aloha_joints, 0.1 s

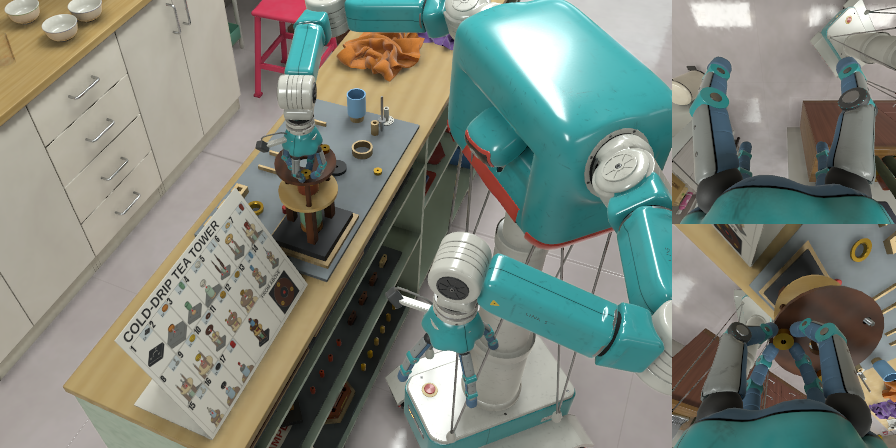R joints 68 55 -66 107 83 -88 -165, 439 -223 1069, 0 0 -100, -66 -75 0, 22, tips 0 -18 123, 18 0 123, 0 18 124, -18 0 123. L joints 58 82 -38 108 98 -105 131, 405 398 1213, 0 0 -100, 0 -100 0, 126, tips 0 73 123, 73 0 123, 0 -73 123, -73 0 123. Torso joints 598. Base. Camera 710 884 2118, -20 -65 -73, -94 34 -5
[1.017, 1.426, -0.656, 1.892, 1.715, -1.834, 2.294, 1.00, 0.000, 0.073, 0.123, 0.073, 0.000, 0.123, 0.000, -0.073, 0.123, -0.073, 0.000, 0.123, 1.181, 0.967, -1.151, 1.865, 1.454, -1.542, -2.872, 0.18, 0.000, -0.018, 0.123, 0.018, 0.000, 0.123, 0.000, 0.018, 0.124, -0.018, 0.000, 0.123, 0.598, 0.000, 0.000, 0.000]

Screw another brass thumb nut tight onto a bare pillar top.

[1.017, 1.426, -0.656, 1.891, 1.715, -1.834, 2.294, 1.00, 0.000, 0.073, 0.123, 0.073, 0.000, 0.123, 0.000, -0.073, 0.123, -0.073, 0.000, 0.123, 1.181, 0.967, -1.151, 1.864, 1.454, -1.542, -2.872, 0.03, 0.000, -0.006, 0.117, 0.001, 0.000, 0.114, 0.000, -0.001, 0.113, 0.000, 0.000, 0.113, 0.598, 0.000, 0.000, 0.000]
